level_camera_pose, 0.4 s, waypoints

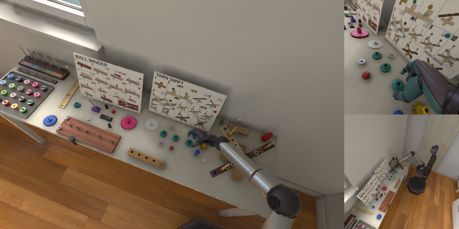R 212 1012 419, -38 92 -10, -24 0 97, 35, tips 15 12 124, 16 81 125, 6 44 74, -10 40 66, -22 39 60. Base. Camera 1058, 9 86 50, 100 -10 0
R553753355462592490476500597035t500500500i500500500m500500500r500500500l500500500 B500500500

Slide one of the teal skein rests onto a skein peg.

R553761355462592490476500597036t500501500l501500499
